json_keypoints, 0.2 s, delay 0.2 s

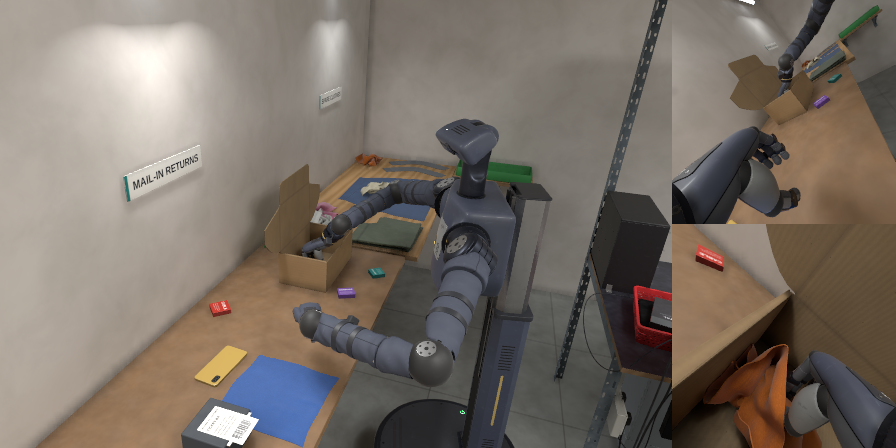R 552 -258 828, 2 0 -100, 99 -15 2, 2, tips 16 28 124, 21 45 124, 6 46 125, -12 47 122, -28 49 109. L 471 201 892, 10 -36 -93, -25 89 -38, 42, tips 15 -18 125, 21 -75 126, 4 -75 125, -12 -76 122, -28 -77 109. Base. Camera 293 1336 1742, 10 -91 -41, -99 -12 3
{"right": {"points": [549.6, -258.2, 948.3, 541.1, -256.4, 828.1, 562.7, -259.7, 828.5], "thumb": [15.8, 28.5, 123.9], "index": [21.2, 44.7, 123.7], "middle": [5.6, 46.0, 124.9], "ring": [-12.1, 46.8, 122.0], "little": [-27.6, 49.0, 109.5]}, "left": {"points": [459.1, 244.2, 1003.2, 463.2, 228.3, 880.4, 478.5, 172.9, 903.7], "thumb": [14.6, -18.3, 124.7], "index": [20.9, -75.2, 125.5], "middle": [3.8, -75.4, 125.5], "ring": [-12.2, -75.9, 121.5], "little": [-28.0, -77.4, 109.4]}, "base": [0.0, 0.0, 0.000]}

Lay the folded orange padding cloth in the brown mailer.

{"right": {"points": [545.0, -277.6, 946.9, 537.4, -275.8, 826.8, 557.1, -279.0, 827.1], "thumb": [18.3, 57.6, 112.5], "index": [18.5, 30.6, 116.2], "middle": [5.2, 38.6, 120.7], "ring": [-12.1, 47.4, 121.9], "little": [-27.5, 49.4, 109.5]}, "left": {"points": [459.2, 244.2, 1003.2, 463.3, 228.4, 880.3, 478.6, 172.8, 903.7], "thumb": [14.7, -18.0, 124.7], "index": [21.2, -75.0, 125.7], "middle": [3.8, -74.7, 125.5], "ring": [-12.2, -76.0, 121.5], "little": [-27.9, -77.6, 109.4]}}
